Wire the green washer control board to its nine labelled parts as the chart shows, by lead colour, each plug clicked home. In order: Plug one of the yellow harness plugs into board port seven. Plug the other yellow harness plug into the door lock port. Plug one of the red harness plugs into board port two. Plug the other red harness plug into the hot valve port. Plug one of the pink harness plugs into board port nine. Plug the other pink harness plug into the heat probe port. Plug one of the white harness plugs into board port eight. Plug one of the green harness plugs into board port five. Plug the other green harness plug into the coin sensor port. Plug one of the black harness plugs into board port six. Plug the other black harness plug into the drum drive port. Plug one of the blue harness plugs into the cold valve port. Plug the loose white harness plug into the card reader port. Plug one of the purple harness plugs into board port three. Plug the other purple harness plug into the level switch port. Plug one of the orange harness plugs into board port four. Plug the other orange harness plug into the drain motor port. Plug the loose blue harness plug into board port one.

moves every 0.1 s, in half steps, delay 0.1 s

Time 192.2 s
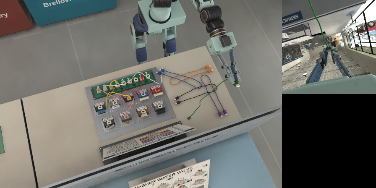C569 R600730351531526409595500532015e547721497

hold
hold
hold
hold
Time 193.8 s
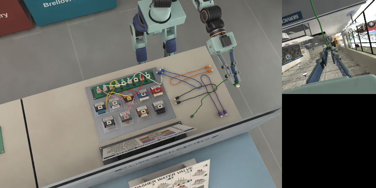C569 R600730351531526409595500532015e547721497

hold
hold
R495500515501504502500
R491500532505506502500
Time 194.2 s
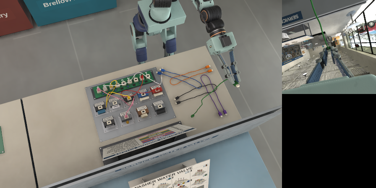C569 R600730352530527408595500531015e547721497

R487498555512512502500
R484500569519520503500
R478502586526528505500
R473502599533536506500
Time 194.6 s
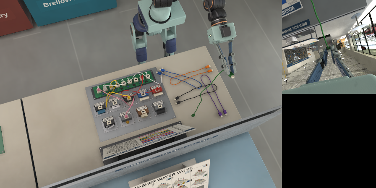C569 R597730364520536409598499521015e548719507

R470502604536540505500
R470502604538542502500
R470504602538542498500
R470506602537540496500
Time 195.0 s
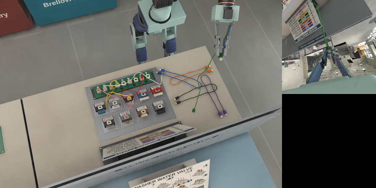C569 R590731387494558419600499492015e549718513

R470506602536538494500
R470506604534538493500
R468506603533536491500
R469506601529532491500
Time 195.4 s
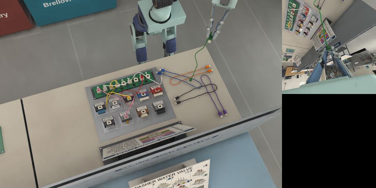C569 R584732409478576439593499464015e550718513

R472506591522526491500
R476510576517518493500
R480518558513512495500
R485524538507506497500
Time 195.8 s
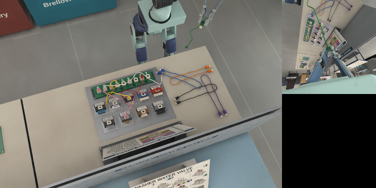C569 R578734427474585455586500449015e548717518

R493530520
R499532507
R503528501
R502520499
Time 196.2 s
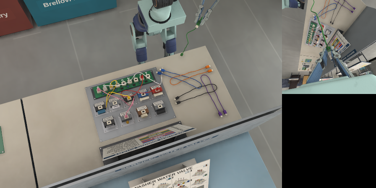C569 R576740431474586457585500448015e546717524

R500510500
hold
R500500500
hold
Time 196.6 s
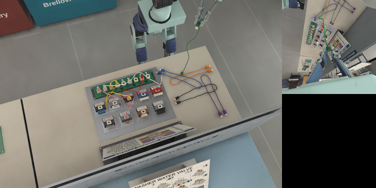C569 R576742431474586457585500448015e546717525

hold
hold
hold
hold
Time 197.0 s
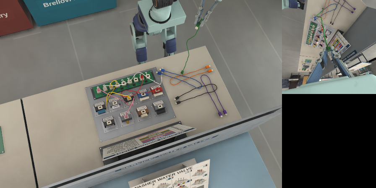C569 R576742431474586457585500448015e546717525

hold
hold
hold
hold
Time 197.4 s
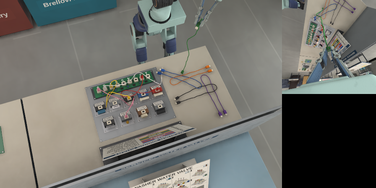C569 R576742431474586457585500448015e546717525

hold
hold
hold
hold
hold
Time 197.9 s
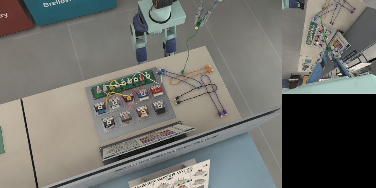C569 R576742431474586457585500448015e546717525

R505484517
R510470537
R514474551
R514486551
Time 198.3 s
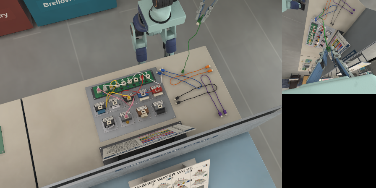C569 R578738436474586457586500448015e545717526

R511496539
R508504527
R503514514502502499500
R500522506e489500504
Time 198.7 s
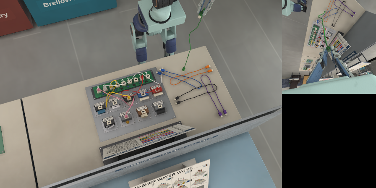C569 R580738443474586457585500448015e544717530

R500534500e485500506
R497548499502502499500
R495570498505508496500
R490590496508516493500
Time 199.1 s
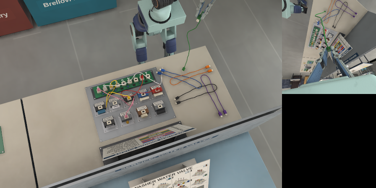C569 R580747444473587458584500446015e541717532

R481606490513528489500
R473616485519542484500
R460616481525554475500
R451610479524564469500
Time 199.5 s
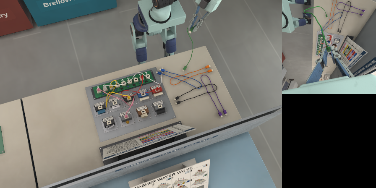C569 R575771441474593476568500427015e542717530

R440598479519568462500
R434588479516570459500
R430576481509570458500
R428572481505572457500
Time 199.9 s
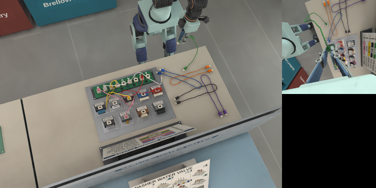C569 R562792437496600499522500403015e544717523

R426566482499570460500
R424562483495570459500
R421558484488572459500
R419556485483572462500
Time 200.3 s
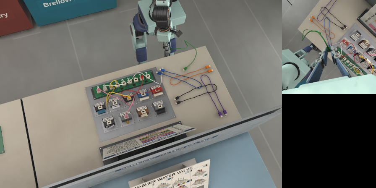C569 R545806432527596492469501405015e542717522

R417556486476572467500
R414556485473570470500
R412556483470568473500
R409558482468566478500
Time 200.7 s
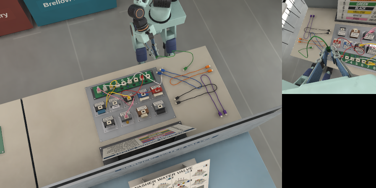C569 R527819429538582458425501434015e540717524

R411560482471558486500
R410560480477546490500
R404562476486526497500
R400566471494510500500
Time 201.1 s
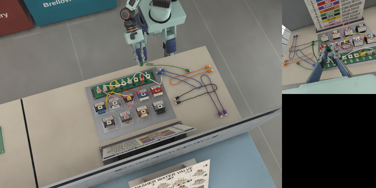C569 R507832425525567430405501467015e536718512

R404576469
R414584472
R434586479
R455582485
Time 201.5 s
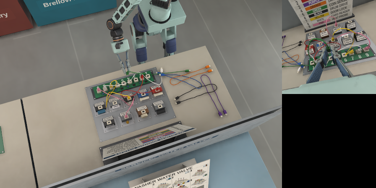C569 R487849419524566429405501469015e523729482

R475572491
R489560494
R497542497
R499526498
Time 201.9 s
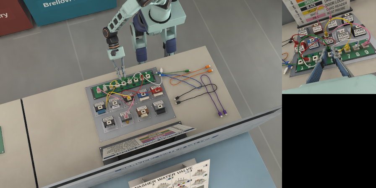C569 R481864418524566429405501469015e512742469

R500512500
hold
hold
hold
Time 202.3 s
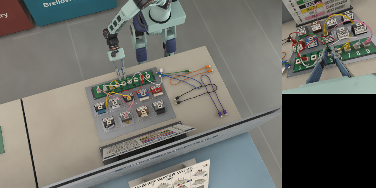C569 R481866418523566429405500469015e511744467

hold
R502502499
R502506499501500502500
R504510499
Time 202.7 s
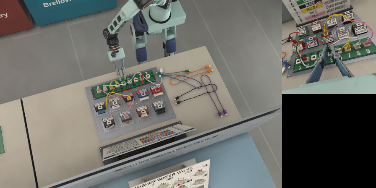C569 R481866418523566429405500469015e511744467

R504510499
R504510499
R504512499
R503512501501498502500
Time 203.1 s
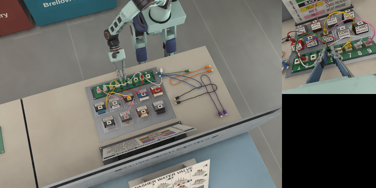C569 R482869417523567429405500469015e511746466

R501512502
R498510501
R500510500
R503508501
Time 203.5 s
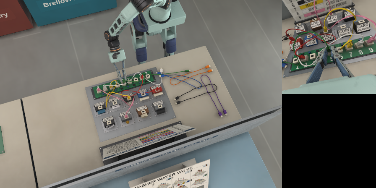C569 R482871417523567429405499468015e510747464

R501506502
R498504501
hold
R497504497
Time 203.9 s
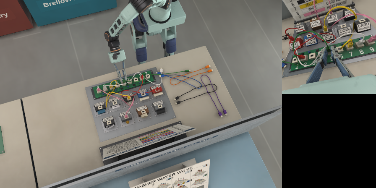C569 R483872417523567429405499468015e509748464

R499504496
R500506496
R501508497
R502508499
R502510499
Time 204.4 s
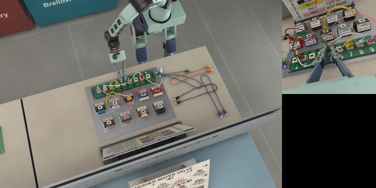C569 R482872417523567429405499468015e509748464

R499512498
R499516498
R499518498
R499522498
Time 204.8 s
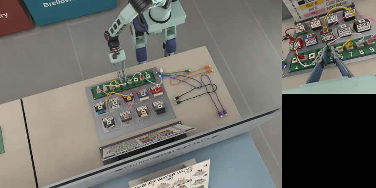C569 R482872417524566428405499468015e508749464

R499524498
R499502498502500499500
R499502498503500501500
hold
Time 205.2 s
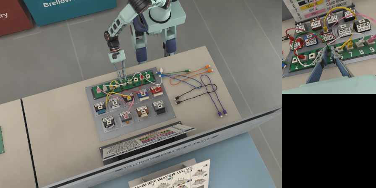C569 R482872417524565428405500468015e507749464

hold
R502502499502500499500
hold
hold
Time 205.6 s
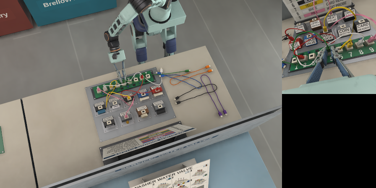C569 R482872417523566429405499468015e508749464

R502500499503500501500
hold
R503500501502500499500
R500504504
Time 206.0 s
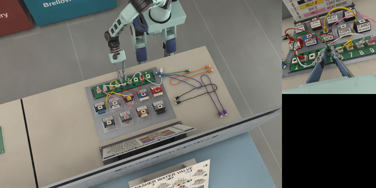C569 R483872417523567429405499468015e509748464

R500504504
R500506504
hold
R501506504
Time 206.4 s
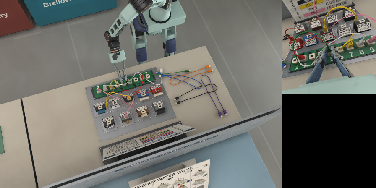C569 R483872417523566429405499468015e509748464

R500506506
hold
R498506505
hold
R495506504
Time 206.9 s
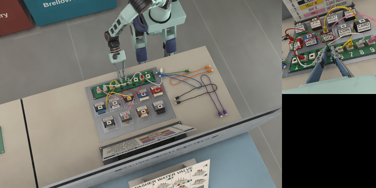C569 R483872417524566429405499468015e508749464

R496506501504502500500
hold
R501502502
hold
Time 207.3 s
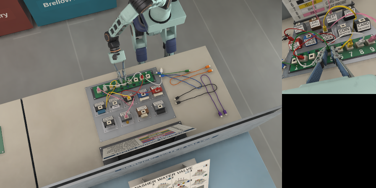C569 R482873417523567429405500469015e509749464

R503502503
R504502505
R502502506
hold
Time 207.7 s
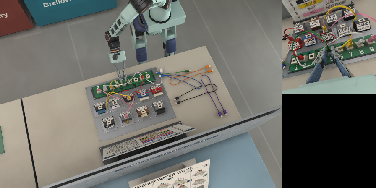C569 R482873417522567429405499469015e509748464

R500504504
R500506504
R500510504
R500512504
